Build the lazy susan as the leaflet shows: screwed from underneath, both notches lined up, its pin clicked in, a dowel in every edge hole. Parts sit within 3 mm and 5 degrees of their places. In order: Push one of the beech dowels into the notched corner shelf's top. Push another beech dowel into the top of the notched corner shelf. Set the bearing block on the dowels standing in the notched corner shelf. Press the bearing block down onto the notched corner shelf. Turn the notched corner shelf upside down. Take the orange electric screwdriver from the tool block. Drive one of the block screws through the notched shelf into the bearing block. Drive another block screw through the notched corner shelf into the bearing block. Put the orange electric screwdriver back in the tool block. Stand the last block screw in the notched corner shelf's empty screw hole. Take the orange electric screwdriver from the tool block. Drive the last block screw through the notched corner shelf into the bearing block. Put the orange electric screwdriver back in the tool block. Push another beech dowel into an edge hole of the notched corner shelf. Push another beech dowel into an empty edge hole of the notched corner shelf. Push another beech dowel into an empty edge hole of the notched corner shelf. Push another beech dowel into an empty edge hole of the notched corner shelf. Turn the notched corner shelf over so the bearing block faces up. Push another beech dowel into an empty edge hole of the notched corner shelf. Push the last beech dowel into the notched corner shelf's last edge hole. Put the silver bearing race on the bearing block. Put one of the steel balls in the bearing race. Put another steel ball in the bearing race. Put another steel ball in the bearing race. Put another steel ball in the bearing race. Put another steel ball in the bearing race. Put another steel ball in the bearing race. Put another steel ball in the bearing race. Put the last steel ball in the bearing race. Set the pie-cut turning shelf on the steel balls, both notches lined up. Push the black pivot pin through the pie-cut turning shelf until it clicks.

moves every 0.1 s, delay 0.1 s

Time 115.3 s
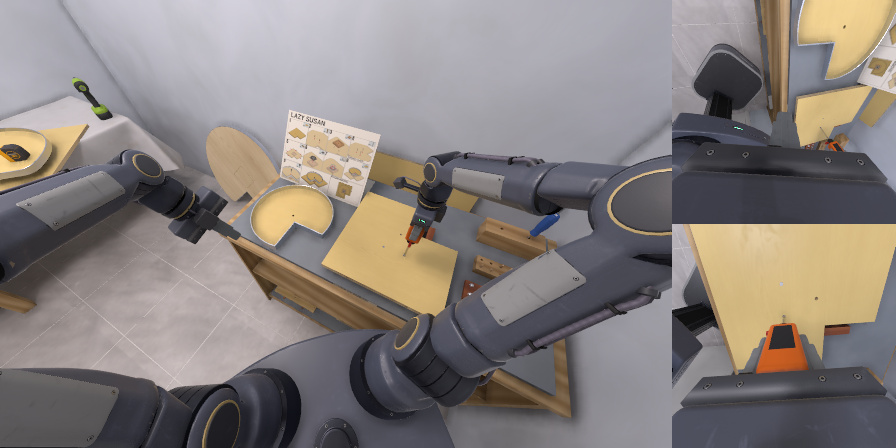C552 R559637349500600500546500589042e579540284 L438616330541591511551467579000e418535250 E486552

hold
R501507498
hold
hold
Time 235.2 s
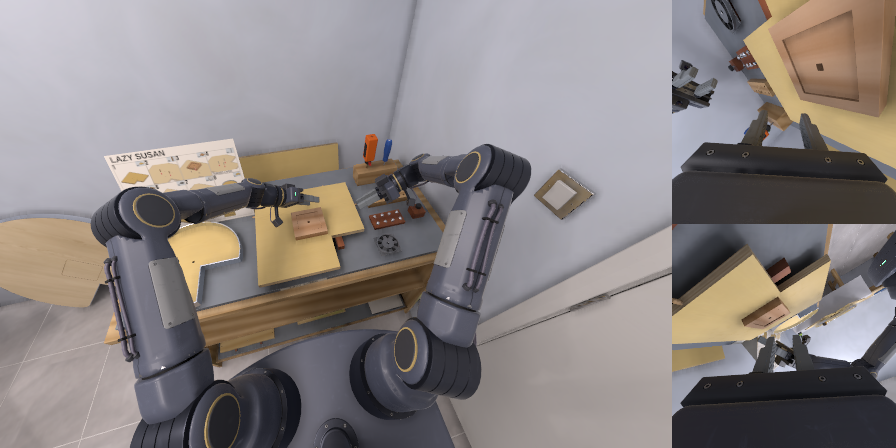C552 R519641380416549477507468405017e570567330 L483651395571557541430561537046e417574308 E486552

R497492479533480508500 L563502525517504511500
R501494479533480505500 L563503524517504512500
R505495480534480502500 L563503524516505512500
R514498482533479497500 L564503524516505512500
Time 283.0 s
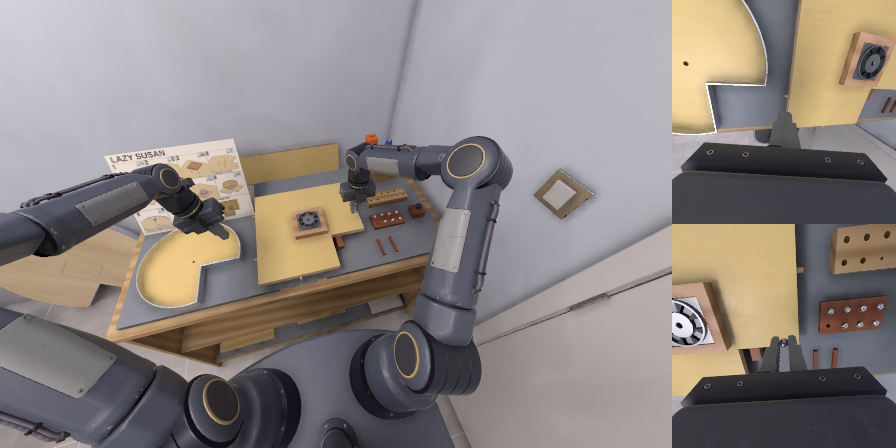C552 R514656386500600501597500525012e560564331 L418638345525597506593474525000e396553268 E486552

R432500492e458514514
R434500492
R437502492
R448508494
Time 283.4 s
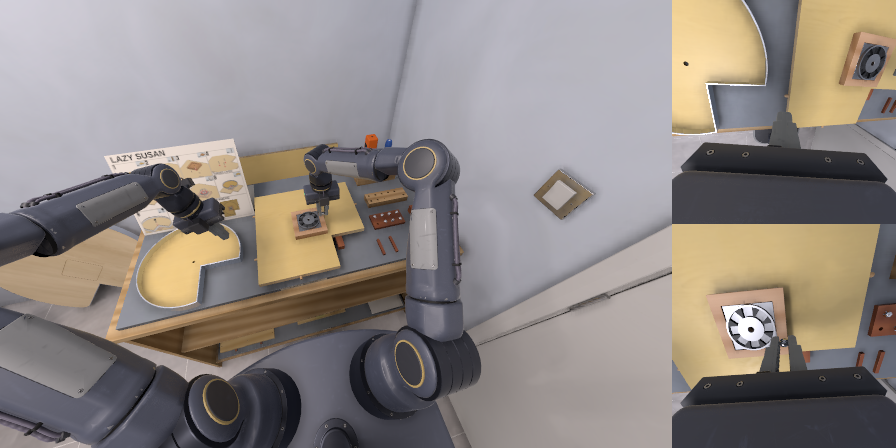C552 R485656383500600500597500525012e542569336 L419638345525597506593474525000e396553268 E486552

R462514495
R478516497
R493513499
R501507500
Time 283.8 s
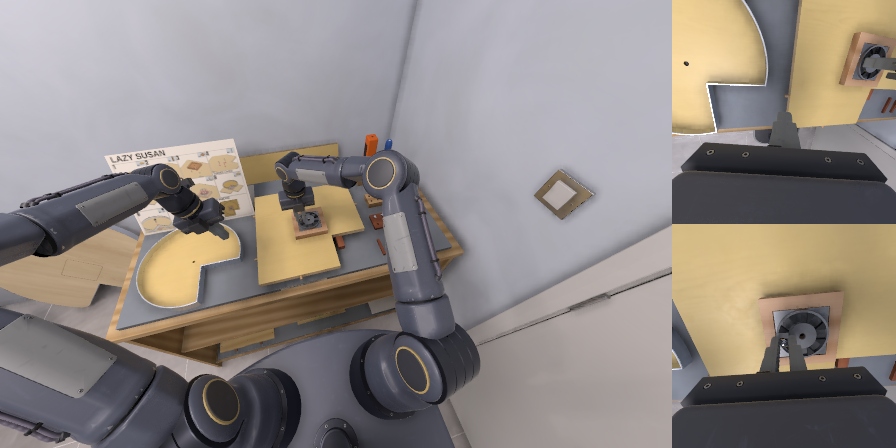C552 R467661381500600500597500525012e528576338 L419638345525597506593474525000e396553268 E486552

R502502499
hold
R501499499
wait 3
R502500500
hold
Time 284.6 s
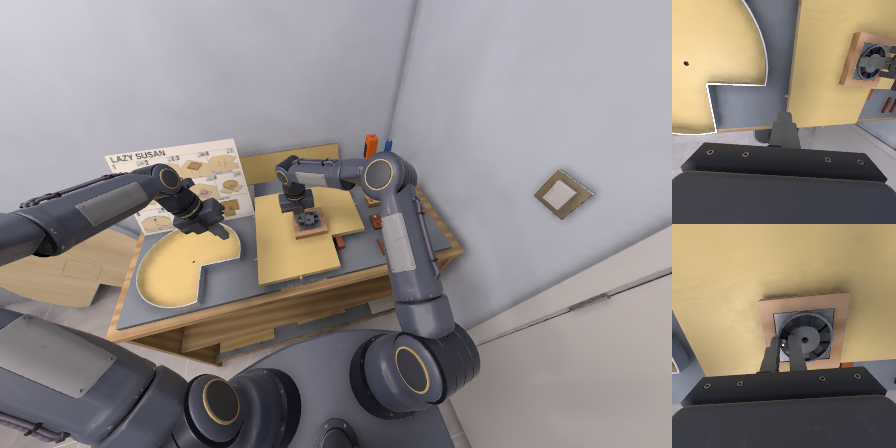C552 R467663381500600501597500525012e527576339 L419638345525596506593474525000e396553268 E486552

hold
R501499499
hold
R501499499500500500511
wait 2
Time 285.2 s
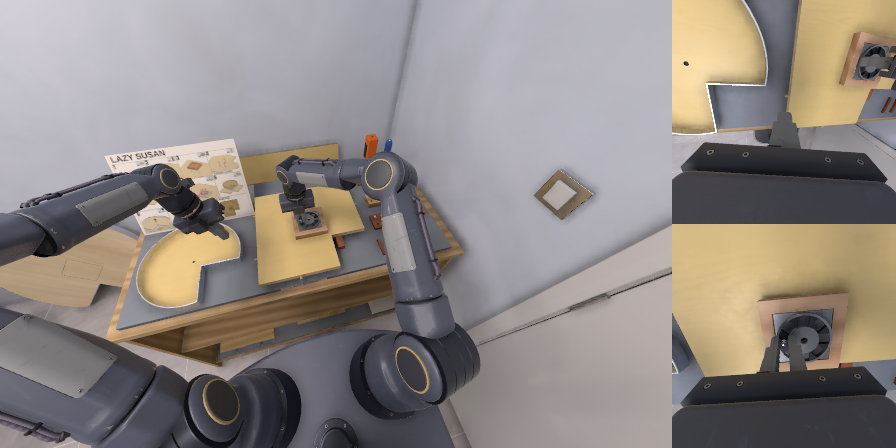C552 R467663381500600501597500525012e528577339 L419638345525596506593474525000e396553268 E486552

hold
R504496499
R510488500
R523484501500501500500
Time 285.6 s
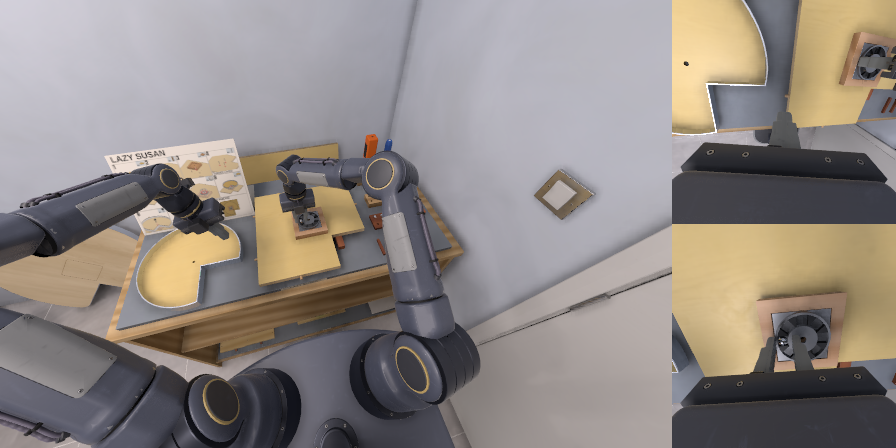C552 R468662381500600501597500525023e528576338 L419638345525596506593474525000e396553268 E486552

R541487503500502500500e532488498
R555492506500502500500
R561497507499502500500
R564499506499502500500
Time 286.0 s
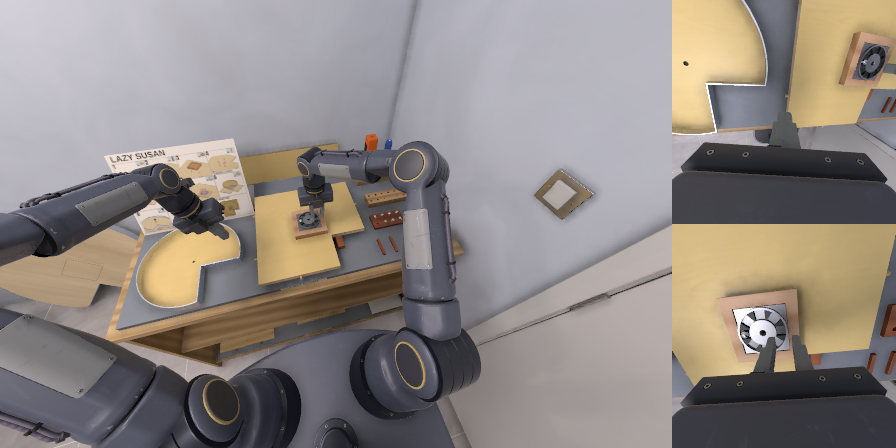C552 R486658383500600501597500523023e540570337 L419638345525596506593474525000e396553268 E486552

R562500506500502500500
R563499506500502500500
R563499507500502500500e537497490
R564500507500502500500e535499490
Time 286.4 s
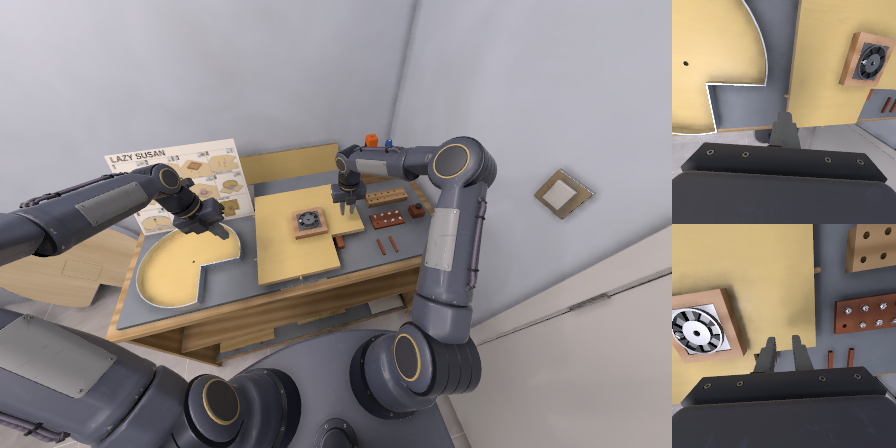C552 R514658387499600500598501520023e557565333 L419638345525596506593474525000e396553268 E486552

R563501506500502499500e531500490
R560508506500502499500
R552522505500502500500
R541533504
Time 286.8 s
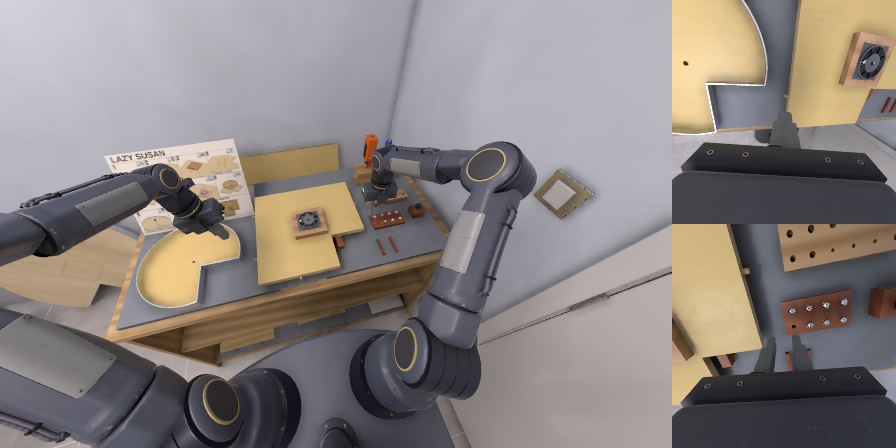C552 R539660390500600500599500517023e571565328 L418638345525597506593474525000e396553268 E486552

R527534502500501500500
R514528501
R506522500
R501514499
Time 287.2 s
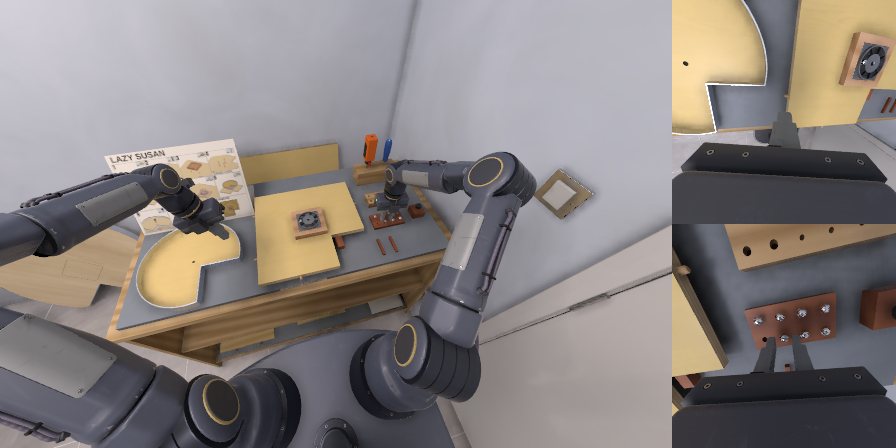C552 R550674391499600500599501516023e577572330 L418638345525597506593474525000e396553268 E486552

R499506499
hold
R500499499
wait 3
R499499499
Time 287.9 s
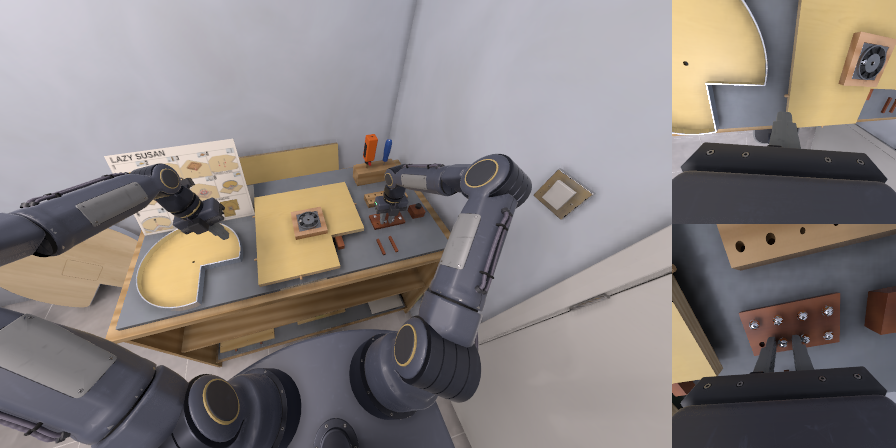C552 R550677391500600500599500516023e576574332 L418638345525597506593474525000e396553268 E486552

hold
R499499499
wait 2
R500499499500500500477
hold
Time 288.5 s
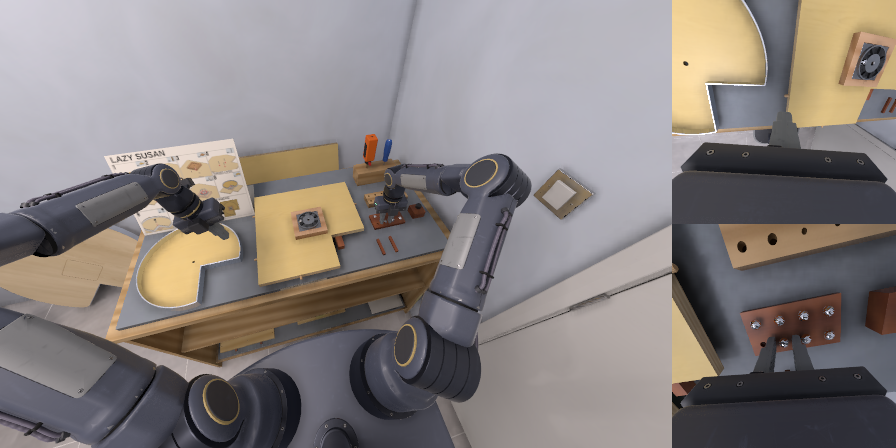C552 R549677391500600500599500516023e576574332 L418638345525597506593474525000e396553268 E486552

hold
hold
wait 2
R500498499
R497487499
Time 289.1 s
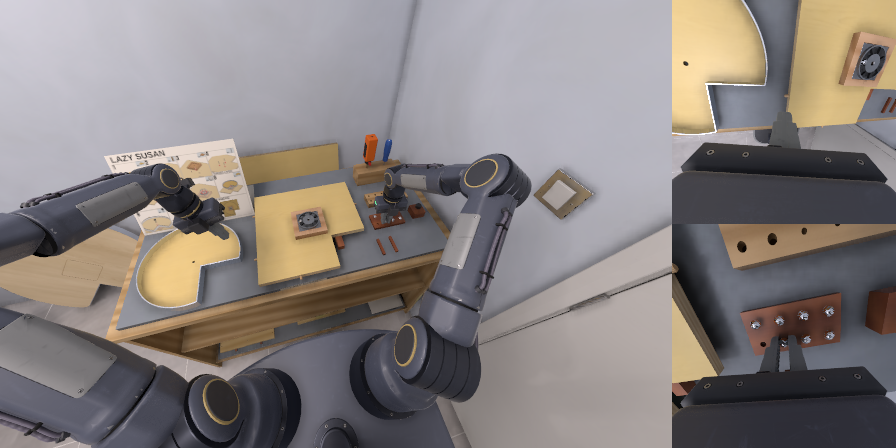C552 R549677391500600500599500516012e576574332 L418638345525597506593474525000e396553268 E486552

R493474499500501500500
R484461498500502500500
R474454498500504500500e489482492
R460462497500505499500e482487499
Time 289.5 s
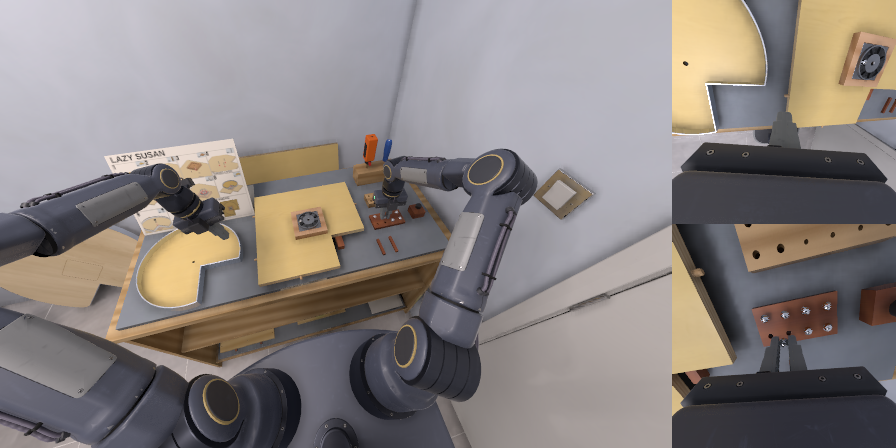C552 R546667391500600500599500514012e574569329 L418638345525597506593474525000e396553268 E486552

R448477497499505499500
R439489496500505500500
R438497496500505500500
R438499496500505500500
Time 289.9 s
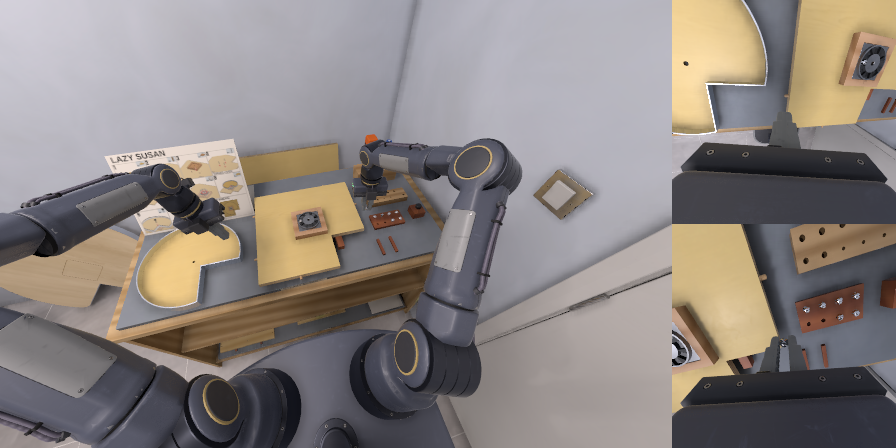C552 R525656390500600500600500507012e564565330 L418638345525597506593474525000e396553268 E486552

R438499496500505501500
R437499496501505501500e461512512
R436499495500505500500e458515511
R439501496500505500500
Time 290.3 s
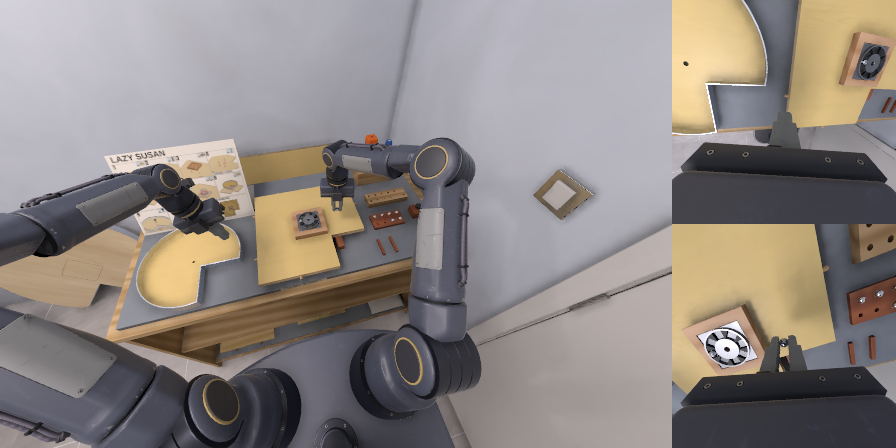C552 R497656388500600500600500499012e548568335 L419638345525597506593474525000e396553268 E486552

R442503496501505500500
R452509496501504500500
R464514497500503501500
R481515499
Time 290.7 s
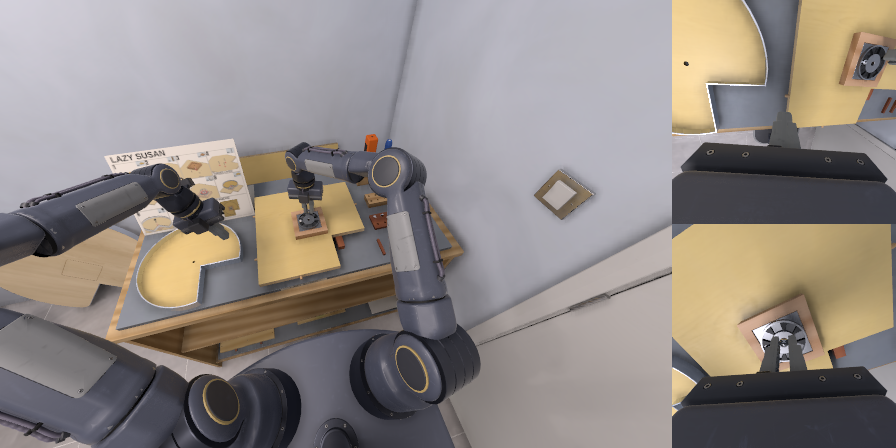C552 R473658387501600500600499492012e529575338 L419638345525597506593474525000e396553268 E486552

R494512499
R501507499
R502502499
hold
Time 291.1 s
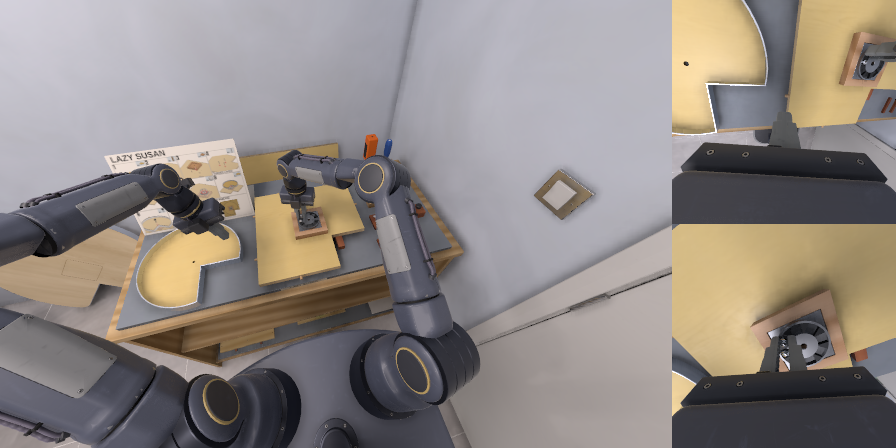C552 R468663386500600499600500491012e525579339 L419638345525597506593474525000e396553268 E486552

hold
hold
hold
R502499499
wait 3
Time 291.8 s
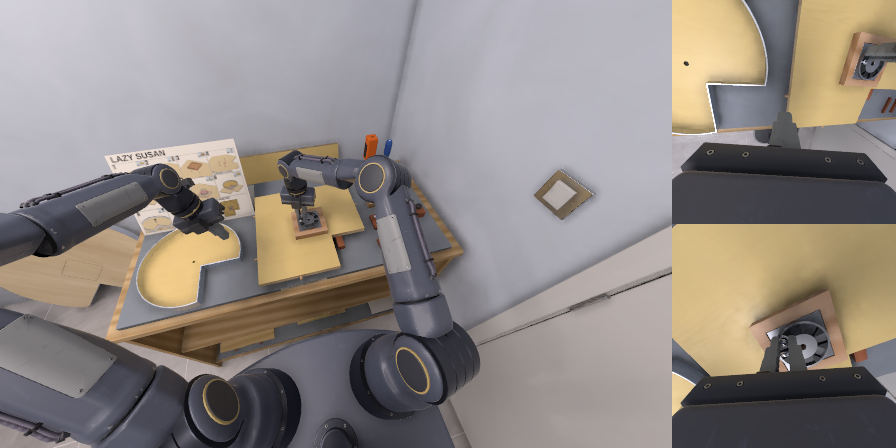C552 R468663386500600499600500491012e525579339 L419638345525596506593474525000e396553268 E486552

R501499500500500500511
hold
hold
hold
hold
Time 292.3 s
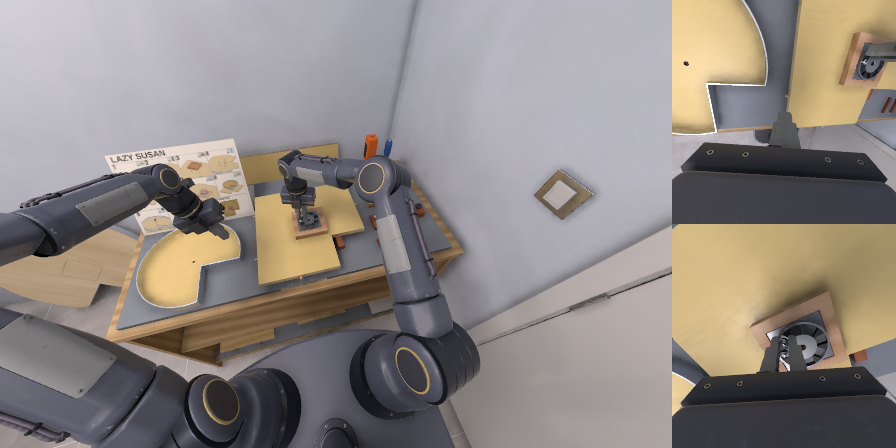C552 R468663387500600499600500491016e525579339 L419638345525596506593474525000e396553268 E486552

hold
R505496499
R513488500
R527485501500499500500
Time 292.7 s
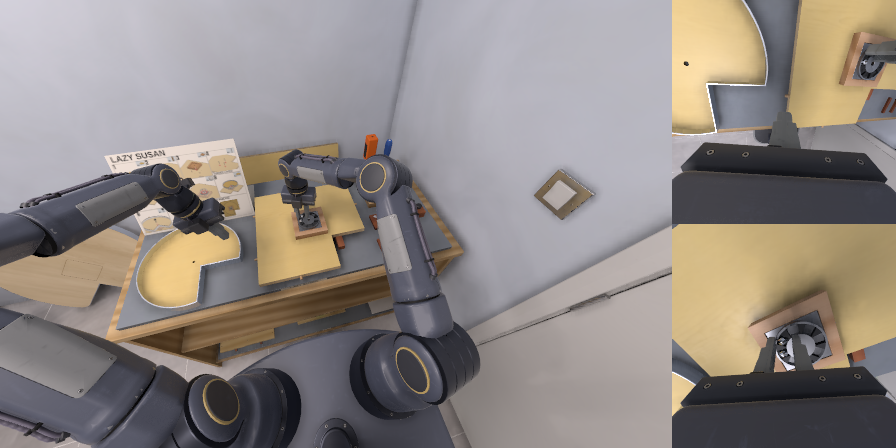C552 R469662387500600499600500491023e526578339 L419638345525596506593474525000e396553268 E486552

R545487503500498500500e535485498
R559493504500497500500e544485497
R566497504500497500500e547486494
R567499503500498500500e545489492
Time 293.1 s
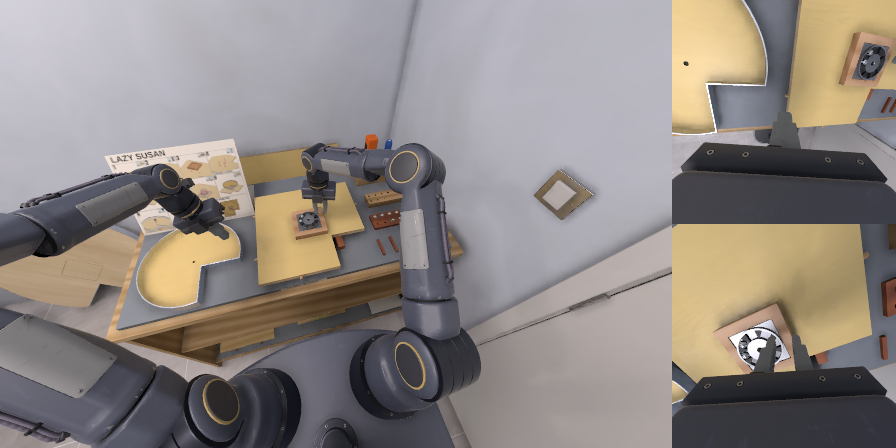C552 R489658388500600500600500494023e539572338 L419638345526596506593474525000e396553268 E486552

R566499503500498500500e542491491
R567499504500497500500e540492489
R566499504500497499500e536495489
R567500504500498499500
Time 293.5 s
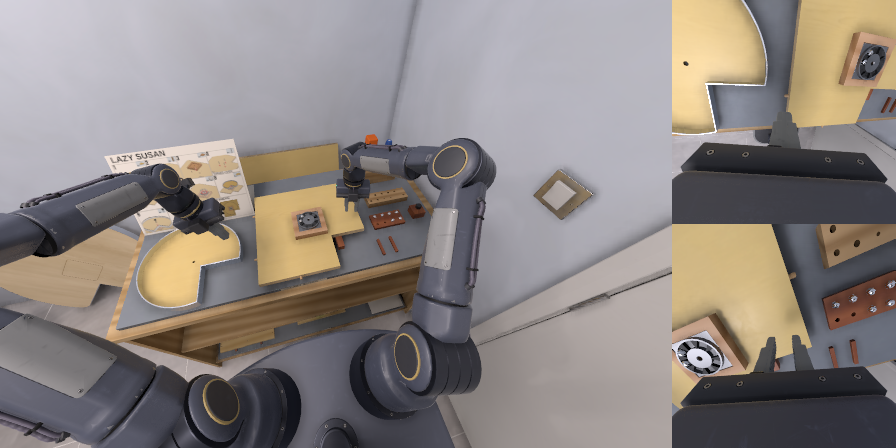C552 R518658390500600500600500498023e558567333 L418638345525596506593474525000e396553268 E486552

R567500504500498500500
R564507503500497500500
R558520503
R547531502500498500500
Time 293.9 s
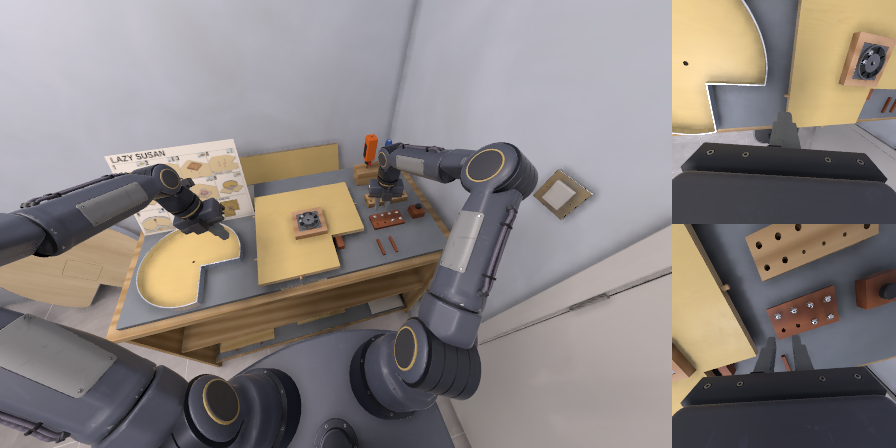C552 R545660392500600500600500502023e572566328 L418638345525597506593474525000e396553268 E486552

R531534501
R517530500e510519507
R507524500501500499500
R502515499
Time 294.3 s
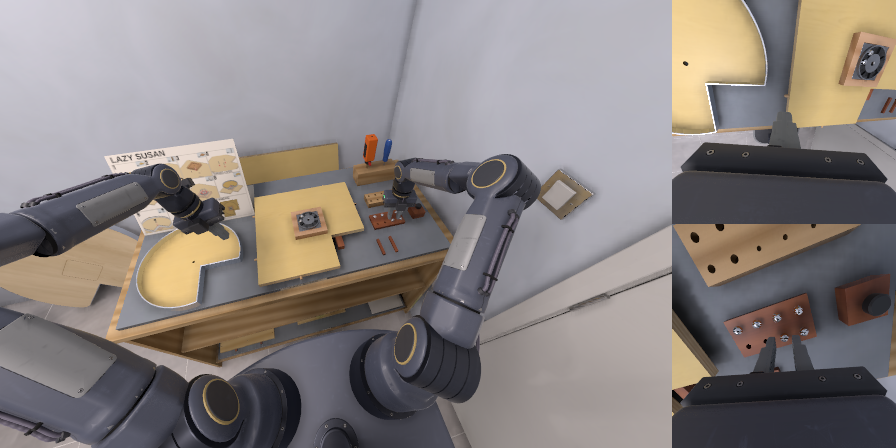C552 R557674393500600500600500503023e579573330 L418638345525597506593474525000e396553268 E486552

R499506499
hold
hold
hold
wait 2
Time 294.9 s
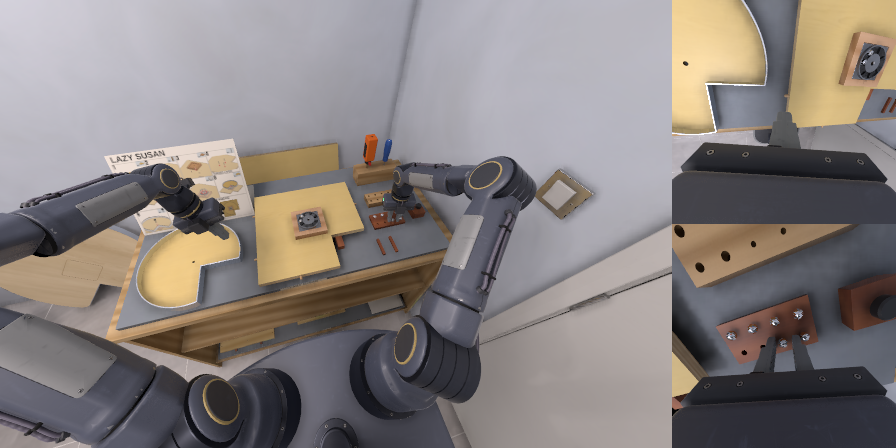C552 R557677393501600500600499503023e579575331 L418638345525597506593474525000e396553268 E486552

R499499499
hold
hold
hold
R500499499500500500477
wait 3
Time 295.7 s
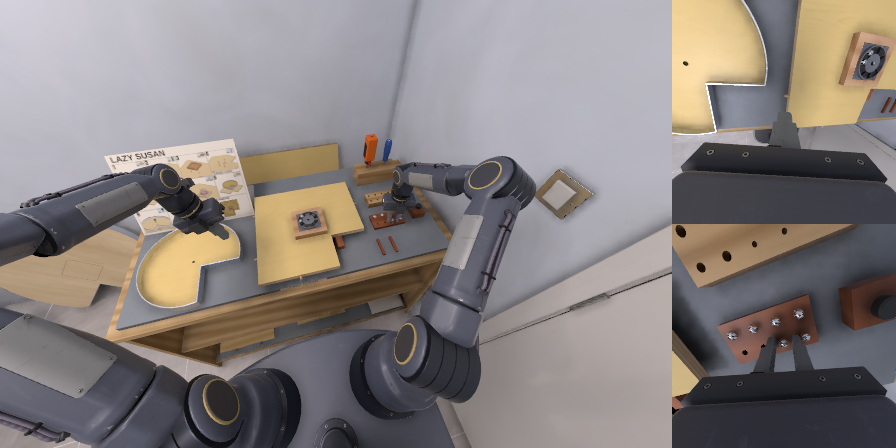C552 R557677393501600500600499503023e579575331 L418638345525597506593474525000e396553268 E486552

hold
hold
R499493499
R495481499500501500500
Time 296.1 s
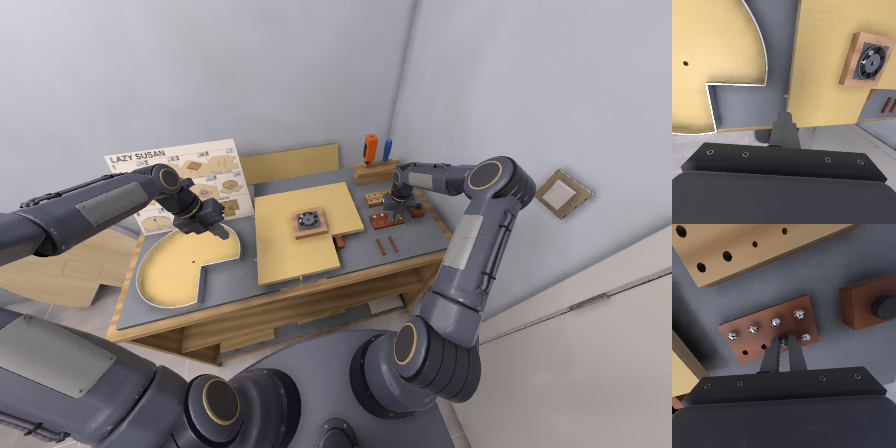C552 R557677393501600500600499503012e579575331 L418638345525597506593474525000e396553268 E486552

R487467498500503500500
R477456498500506500500
R465457498500509500500
R450468498500511500500
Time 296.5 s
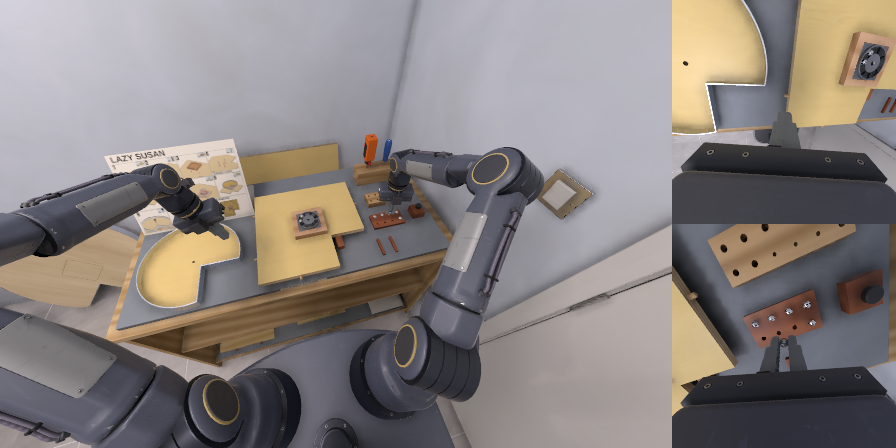C552 R550662393501600501600499496012e576568328 L418638345525597506593474525000e396553268 E486552

R441484497499511500500e473497509
R437494497500511501500
R435499497500511501500
R436500497500511500500
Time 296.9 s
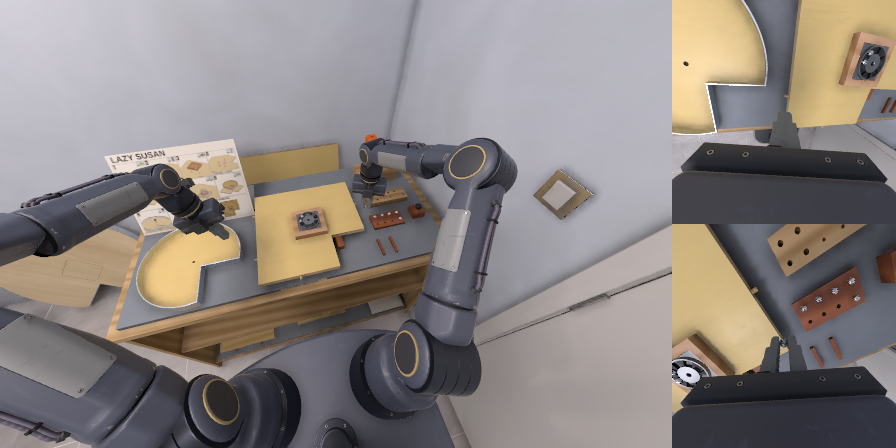C552 R524656392500600500598500480012e564565330 L418638345525597506593474525000e396553268 E486552

R435499497500512500500
R435499497501512501500
R435500497501511501500e458514510
R437502497500511500500
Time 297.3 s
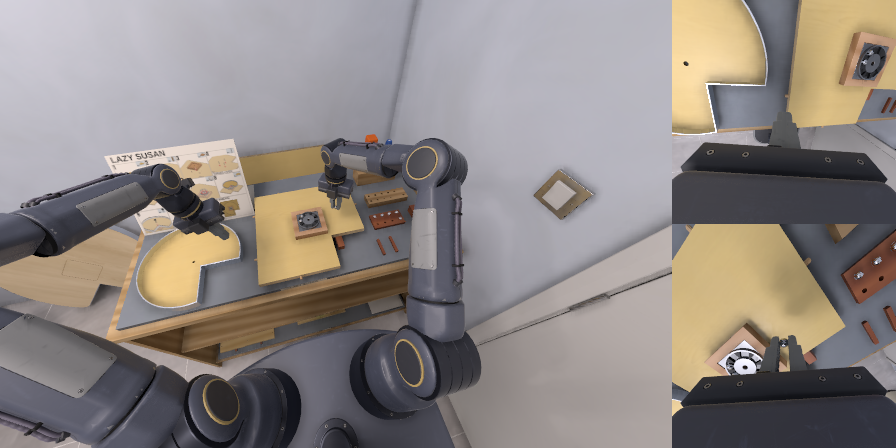C552 R496656391500600500593500463012e546568335 L419638345525597506593474525000e396553268 E486552

R444506497500510500500
R456511497500508500500
R472514498500505501500
R487514499
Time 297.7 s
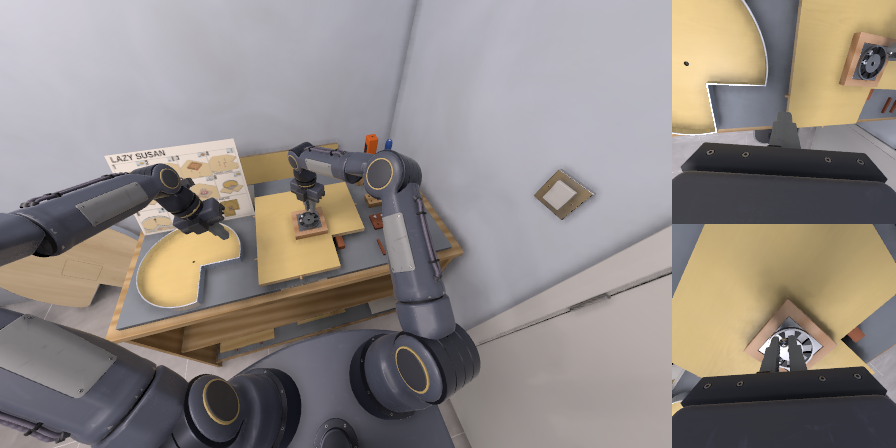C552 R474659390500600499587499451012e529575338 L419638345525597506593474525000e396553268 E486552

R497511499501501501500
hold
hold
hold
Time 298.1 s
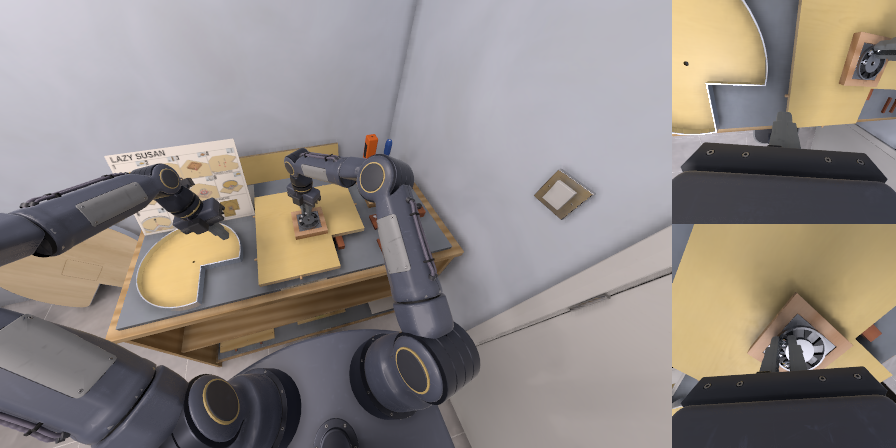C552 R472663390500600500586500450012e526578339 L419638345525597506593474525000e396553268 E486552

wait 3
R502500500
hold
hold
R501499499
hold
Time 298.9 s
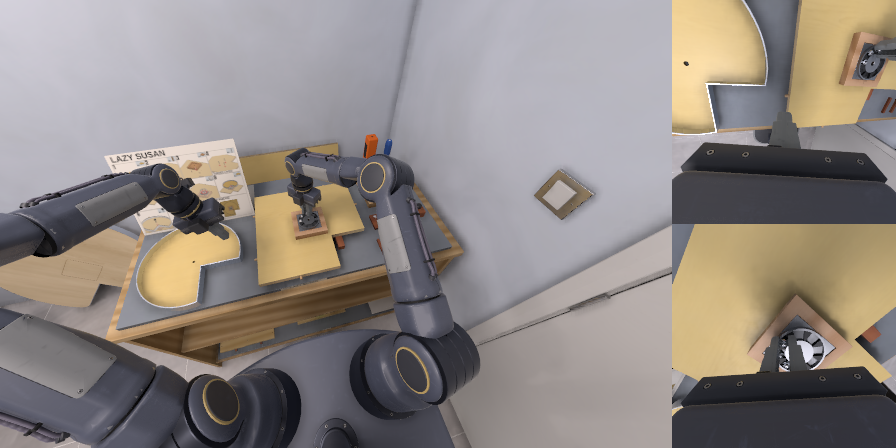C552 R473663390500600500586500450012e526578339 L419638345525596506593474525000e396553268 E486552

R501499499500500500511
hold
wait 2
R502498499
R508492499500498500500
